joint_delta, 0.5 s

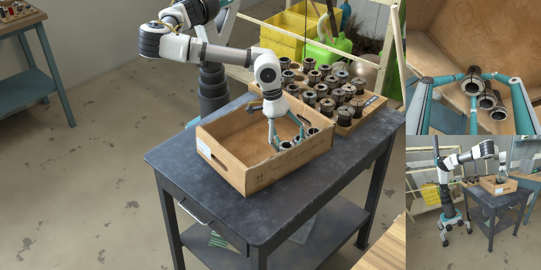R joints 123 56 -119 101 95 -66 -58, 692 -328 848, 22 8 -97, -19 98 3, 49, tips 0 -30 199, 24 13 199, -30 18 199. Torso joints 224. Base. Camera 1325 -1201 1771, -60 50 -62, 68 73 -8

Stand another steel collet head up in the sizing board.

R563495534484553421485484t500519495i477487492m526483492 T499 B500500500
